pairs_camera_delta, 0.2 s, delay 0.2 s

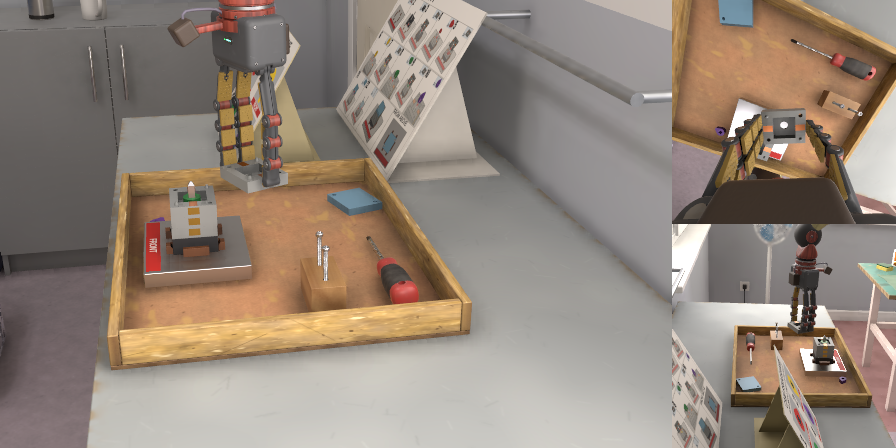R -100 -76 1061, 0 92 40, 58 32 -75, 67. Base. Camera 494, 0 -92 -40

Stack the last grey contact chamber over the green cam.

position x=-67 y=-6 z=+13 rotation rx=+0.1 ry=+21.7 rz=+10.0 grip=-8 | base forward=+0 left=+0 turn_left=+0.0
